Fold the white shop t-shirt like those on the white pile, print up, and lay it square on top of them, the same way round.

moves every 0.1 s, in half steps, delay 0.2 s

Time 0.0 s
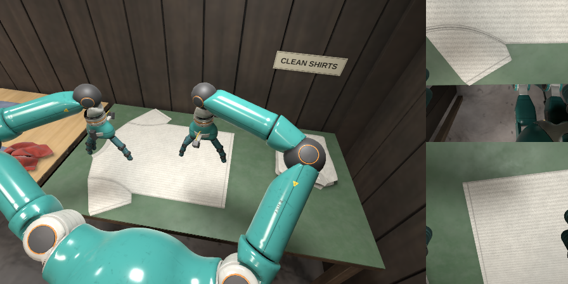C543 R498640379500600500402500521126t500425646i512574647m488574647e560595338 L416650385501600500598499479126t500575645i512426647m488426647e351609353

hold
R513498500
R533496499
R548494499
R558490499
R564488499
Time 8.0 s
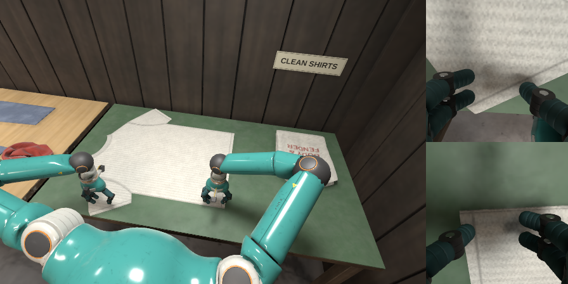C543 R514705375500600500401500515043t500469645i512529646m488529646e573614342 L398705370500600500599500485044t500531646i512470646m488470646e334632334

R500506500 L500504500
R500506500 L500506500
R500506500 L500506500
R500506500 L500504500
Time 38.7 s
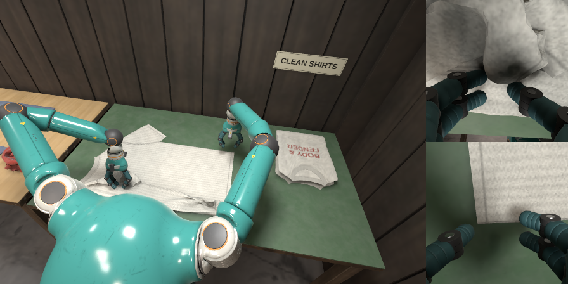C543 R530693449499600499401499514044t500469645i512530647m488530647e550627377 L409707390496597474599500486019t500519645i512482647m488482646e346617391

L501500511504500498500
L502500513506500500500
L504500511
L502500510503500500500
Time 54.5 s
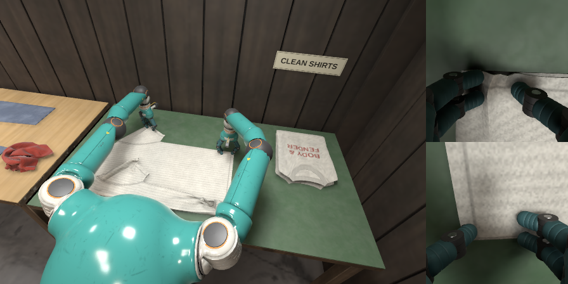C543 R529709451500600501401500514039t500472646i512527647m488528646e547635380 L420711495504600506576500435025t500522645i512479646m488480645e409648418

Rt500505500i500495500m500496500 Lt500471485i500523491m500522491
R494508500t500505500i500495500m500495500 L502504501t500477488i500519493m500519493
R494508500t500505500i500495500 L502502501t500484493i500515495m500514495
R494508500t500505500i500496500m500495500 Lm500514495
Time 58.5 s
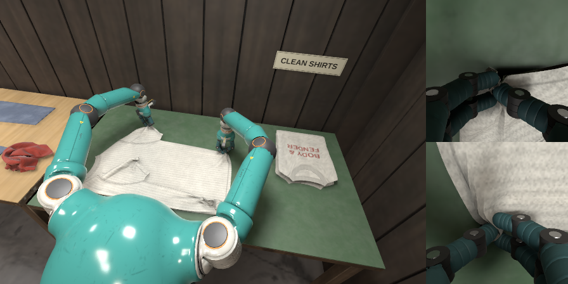C543 R524705449501600506401500514000t500492645i512504646m488503647e551630376 L419701490506599516576506435000t500505641i512494644m488493644e381628414

R497478476514500499500 L492452454517500499500i500518490
R495478475516500500500 L491454448517500499500m500519490
R496480473517500499500 L493454447517500496500
R496482473517500496500e523466470 L491458445518500497500
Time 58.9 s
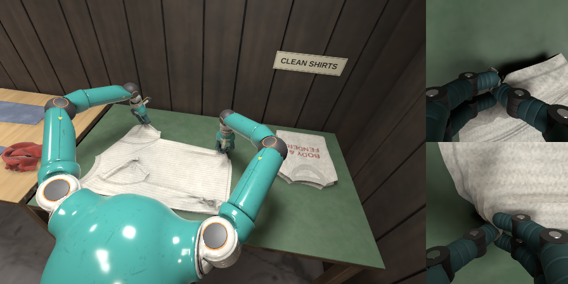C543 R524700445502599517401500514000t500492645i512504646m488503647e559624370 L417691481507596528576513437000t500505641i512494644m488493644e366619406

R496486473515500497500 L491462445518500497500
R495488475515500497500 L491466445517500499500
R495492475515500497500 L493470447517500499500
R497494476515500497500 L491472448517500499500
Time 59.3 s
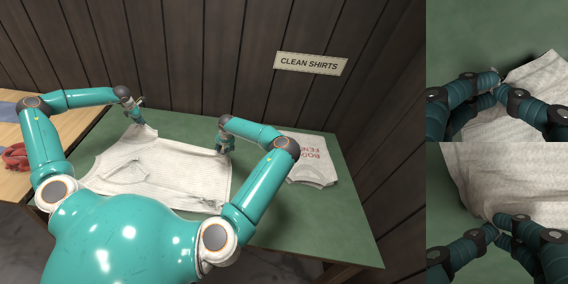C543 R523697440504596528401500514000t500492645i512504646m488503647e563619365 L416682471509591540577519439000t500505641i512494644m488493644e356615399

R497492476515500497500 L490474450517500499500
R497494476514500499500 L492478451515500497500
R497496476514500499500 L493478452515500497500
R498496477514500499500 L493482452515500497500
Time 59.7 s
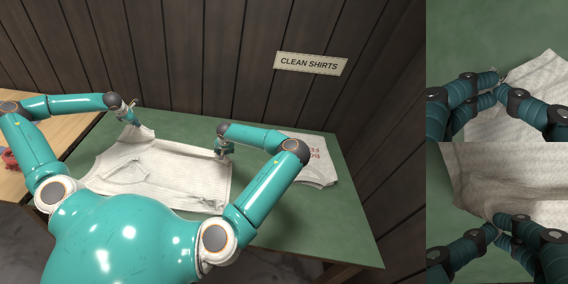C543 R523695435506592539401500514000t500492645i512504646m488503647e567616360 L414675460511585552577526442000t500505641i512494644m488493644e346615390

R497496479513500498500 L493484455515500497500
R495498481511500499500e506490487 L494486458514500499500
R497498482511500499500e507496488 L494488461514500499500
R499498483510500498500t500530480e509502489 L494492464511500499500
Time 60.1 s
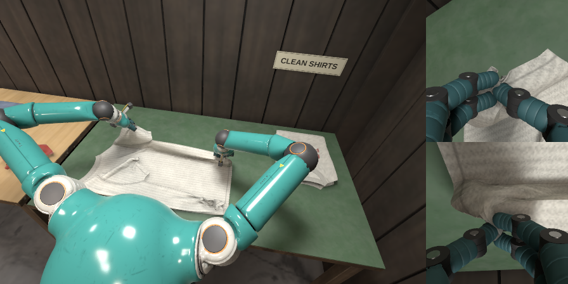C543 R522694431507587549401500514000t500492645i512504646m488503647e570615356 L413671449513577562577531445000t500505641i512494644m488493644e338617382

R497500485510500498500e506502492 L496494468510500498500
R499502489 L497496479507500498500
L498498490
R500500500
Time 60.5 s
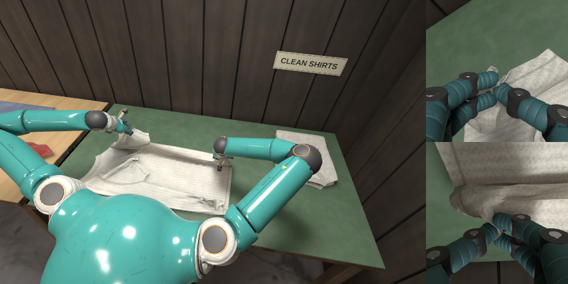C543 R521694427508583555401500514000t500492645i512504646m488503647e572615353 L412669441514571569578535448000t500505641i512494644m488493644e334619377

hold
hold
hold
hold
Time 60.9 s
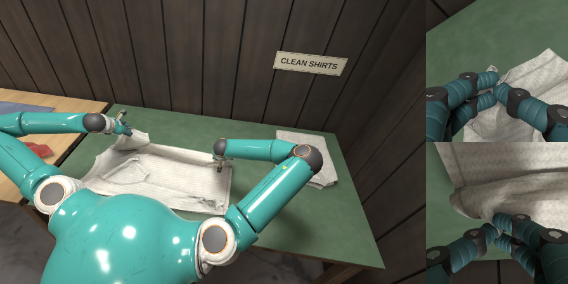C543 R521694426508582556401500514000t500492645i512504646m488503647e572615353 L412668440514570570578536449000t500505641i512494644m488493644e333620376

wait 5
L500500503
R503500500 L502500504 B500499502
R504500498500502500500 L503500505500502500500 B499497505
R505500497500504500500 L506500508 B498496507
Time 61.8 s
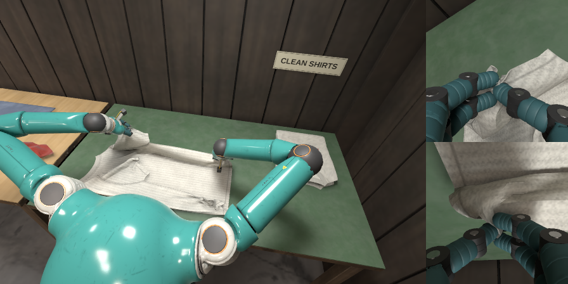C543 R521693427508582556401500514000t500492645i512504646m488503647e572615353 L412668440514570570578536449000t500505641i512494644m488493644e333619376

R505500497502504501500 L509500511500504500500 B498495509
R507500498500504500500 L510500513500506500500 B498493510
R508500496500504500500 L510500516500506500500 B498492512
R511500496500506500500 L514498517500506500500e511486509 B497491514
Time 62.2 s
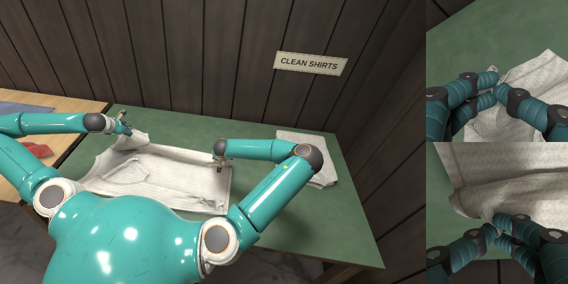C543 R521693426508582556401500514000t500492645i512504646m488503647e573615354 L411668440514570570578536449000t500505641i512494644m488493644e334619374

R511500493500508500500 L516498519500506500500e512486513 B497490517
R511500493500508500500 L516498521502506501500 B497489518
R512502495500508500500 L515504523500508500500 B496489519
R514502493500508500500 L518500525500508500500 B496488520
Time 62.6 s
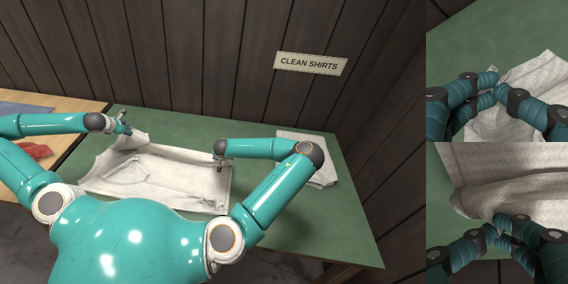C543 R521693426508582556401500515000t500492645i512504646m488503647e575614357 L412668440513570570578536449000t500505641i512494644m488493644e337617368

R512500492500508500500 L518498525500508500500 B496487522
R515500494500508500500 L521500525500510500500 B496487522
R516500493500508500500 L521500528500510500500 B496486523
R515500492500510500500 L520500530500510500500 B495486523
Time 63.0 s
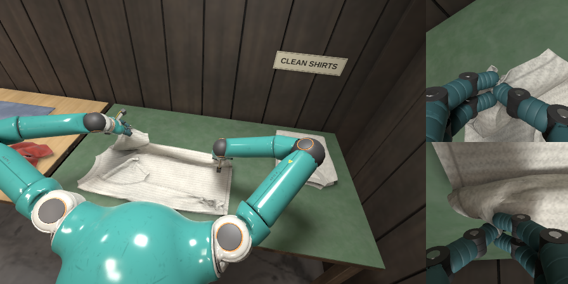C543 R521694427508582556401500514000t500492645i512504646m488503647e577615361 L411668440514570570578536448000t500505641i512494644m488493644e341616361

R515500494500510500500 L520498530500508500500 B495486524
R515500492500510500500 L521498528500508500500 B496486524
R514500493500510500500 L521500528501510498500 B496485524
R515502494500508500500 L520502530500510500500 B496485523
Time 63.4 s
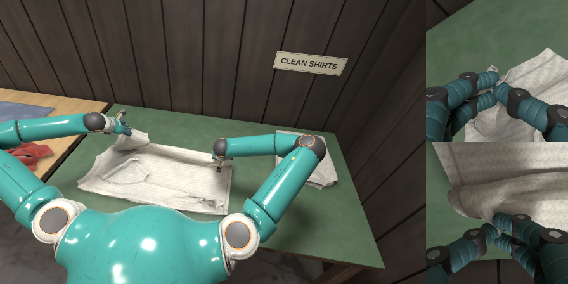C543 R521693426508582556401499514000t500492645i512504646m488503647e579615366 L411668440513571570578536449000t500505641i512494644m488493644e345615355

R516500493500508500500 L519500527500510500500 B495486522
R514500493500508500500 L519498527500508500500e517490520 B495487522
R511500493500508500500 L516500524500508500500e517490520 B496488521
R512500495501508498500 L516498524502508501500 B497488520
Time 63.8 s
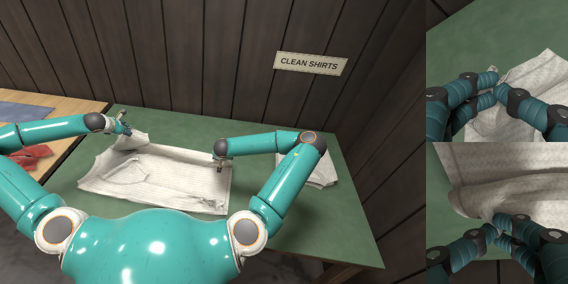C543 R521694426507582556401499514000t500492645i512504646m488503647e581615369 L411668440514571570578536448000t500505641i512494644m488493644e349615350

R512500495501508498500 L516500524500508500500 B497489518
R512502495498508499500 L516502521500506500500 B497489517
R510498495500506500500 L513500519501506498500 B497490516
R508498496500506500500 L510500516500506500500 B497492514
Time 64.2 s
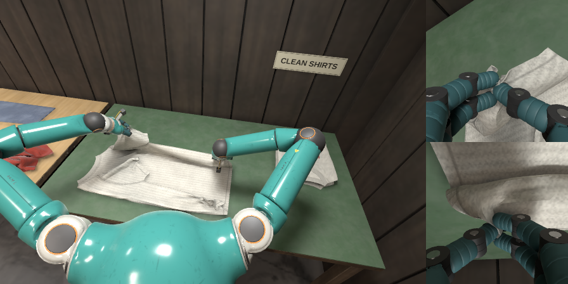C543 R521694426508582556401500514000t500492645i512504646m488503647e582615374 L411668440513570570578536449000t500505641i512494644m488493644e355613345

R507500498 L510500513500504500500 B497493512
R504500498500504500500 L508500512500504500500 B498494510
R505500497 L505500510500504500500 B499495508
R504500498500502500500 L505500507 B499497506
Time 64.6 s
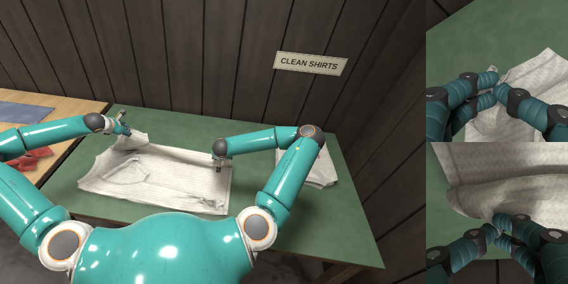C543 R520693426508582556401500514000t500492645i512504646m488503647e583615377 L411668440513570570578536449000t500505641i512494644m488493644e358613342

R503500500500502500500 L502500504 B499498504
hold
hold
L502500501
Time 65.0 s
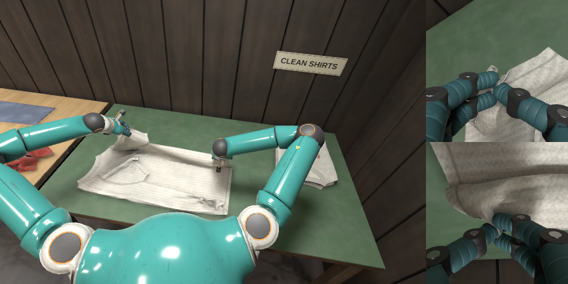C543 R520693426508582557401500514000t500492645i512504646m488503647e583615378 L410668440513570570578536449000t500505641i512494644m488493644e359613341

hold
hold
hold
hold
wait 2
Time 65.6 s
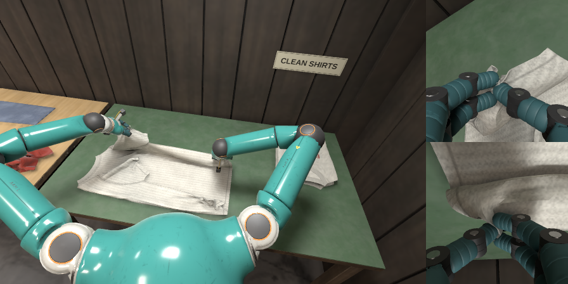C543 R520693426508582557401500514000t500492645i512504646m488503647e583615378 L411668440513570570578536449000t500505641i512494644m488493644e359613341

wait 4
Le493518502
Le486536504
L500502500e486540504
L503502500e489536504
Le489538504
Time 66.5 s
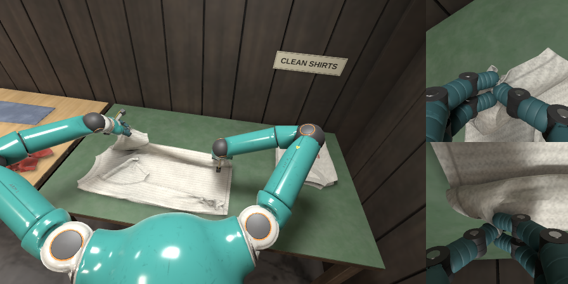C543 R520693426508582557401500514000t500492645i512504646m488503647e583615378 L411668440513570570578536449000t500505641i512494644m488493644e357617341

Le489540504
L500502500e492540506
L500502500498500499500e492538504
Le493540505
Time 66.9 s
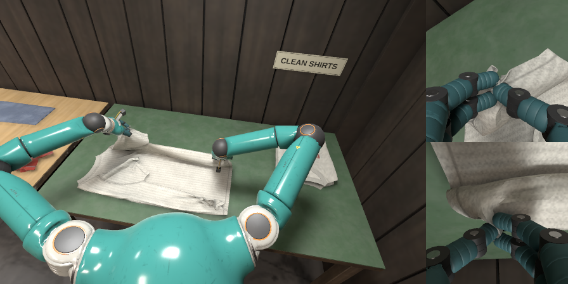C543 R520693426508582557401500514000t500492645i512504646m488503647e583615378 L411668440513570570578536449000t500505641i512494644m488493644e355627343

L500500500e494542508
Re500498500 Le498546509
L500500500e499544507
L500502500e501548508
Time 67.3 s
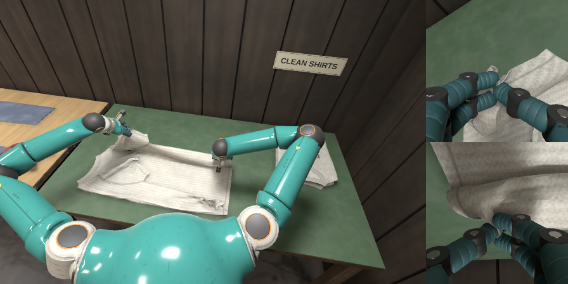C543 R520693426508582556401500514000t500492645i512504646m488503647e583616378 L411668440513570570578536449000t500505641i512494644m488493644e354634344

Le504552511
L501504498e508556515
Le511554515
Le514558514
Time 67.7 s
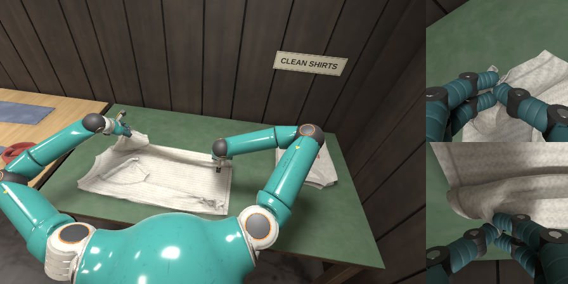C543 R520693427508582557401500514000t500492645i512504646m488503647e583615378 L411668440513570570578536449000t500505641i512494644m488493644e355647347

Le518558515
Le523558517
L503502500e527560518
L503502500500502500500e531560519
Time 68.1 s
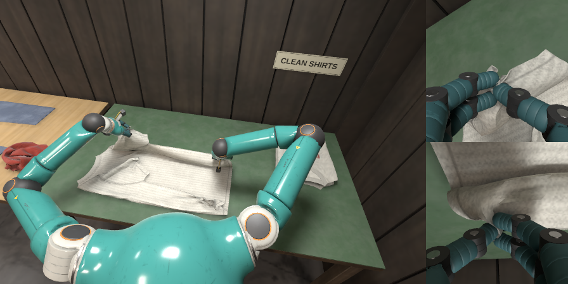C543 R520693426508582557401500514000t500492645i512504646m488503647e583615378 L411668440513570570578536450000t500505641i512494644m488493644e357657349

Le539560519
Le543558520
Le547554522
Le550552521
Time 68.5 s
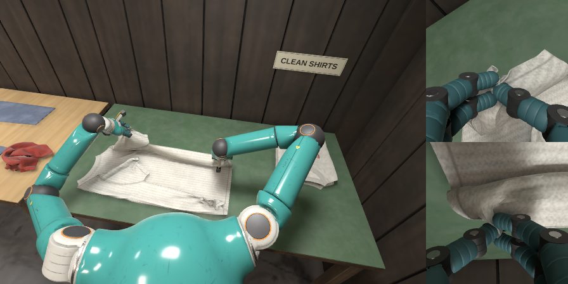C543 R520693426508582557401500514000t500492645i512504646m488503647e583615378 L411668440513570570578536449000t500505641i512494644m488493644e364670353

L503500500500500500500e554546522
Le559542521
Le561538520
L503500500e563534519
